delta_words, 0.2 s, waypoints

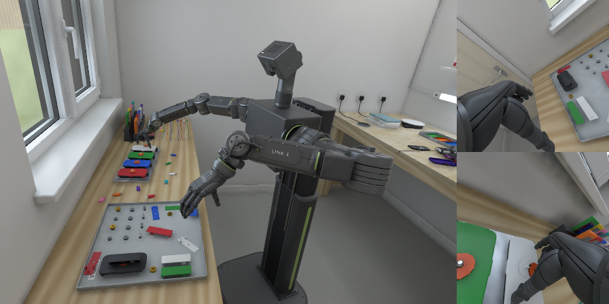R -455 670 1482, 0 100 0, -89 0 46, 59, tips 13 -9 104, 13 88 104, 5 37 66, -9 34 55, -18 33 49. L -38 442 598, 0 100 0, 91 0 42, 81, tips 13 10 103, 18 -89 104, 3 -90 105, -11 -90 102, -24 -88 86. Base. Camera 1525, 3 42 91, 100 -8 0

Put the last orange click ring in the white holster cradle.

R up 4 open 1t500499500i500501500m500500497l501500501 L right 0 tipaway 0 B500500500
